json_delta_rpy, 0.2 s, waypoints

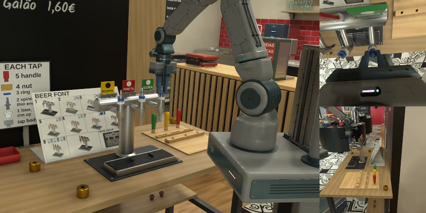R 310 -374 310, 0 0 -100, -86 -50 0, 22. Base. Camera 531 971 581, -15 -96 -24, -99 14 6

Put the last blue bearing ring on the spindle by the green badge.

{"arm": {"position": {"x": 0.0, "y": -0.1, "z": -6.1}, "grip": 0.00}}
